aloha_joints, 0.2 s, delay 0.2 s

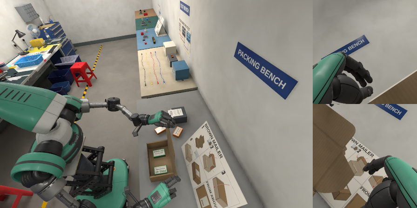R joints 36 26 14 92 66 -62 -38, 646 -323 199, 56 30 -77, 68 36 63, 90, tips 15 -5 125, 23 99 126, 6 100 126, -10 40 66, -22 39 60. L joints 75 19 -64 86 -22 -38 79, 709 -61 323, 84 -31 -44, -41 15 -90, 4, tips 15 -37 125, 23 -56 125, 6 -56 125, -10 -40 66, -21 -39 60. Torso joints 223. Base. Camera 636 -536 961, 1 72 -69, 99 -12 -11
[1.314, 0.327, -1.112, 1.507, -0.384, -0.666, 1.372, 0.04, 0.015, -0.037, 0.125, 0.023, -0.056, 0.125, 0.006, -0.056, 0.125, -0.010, -0.040, 0.066, -0.021, -0.039, 0.060, 0.620, 0.455, 0.237, 1.610, 1.158, -1.084, -0.666, 0.93, 0.015, -0.005, 0.125, 0.023, 0.099, 0.126, 0.006, 0.100, 0.126, -0.010, 0.040, 0.066, -0.022, 0.039, 0.060, 0.223, 0.000, 0.000, 0.000]

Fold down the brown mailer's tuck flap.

[1.260, 0.359, -1.111, 1.608, -0.411, -0.719, 1.367, 0.03, 0.015, -0.038, 0.124, 0.024, -0.056, 0.125, 0.006, -0.056, 0.125, -0.010, -0.040, 0.065, -0.021, -0.039, 0.059, 0.621, 0.455, 0.237, 1.609, 1.158, -1.084, -0.666, 0.79, 0.015, 0.002, 0.125, 0.023, 0.092, 0.126, 0.006, 0.091, 0.126, -0.010, 0.040, 0.066, -0.021, 0.039, 0.060, 0.223, 0.000, 0.000, 0.000]
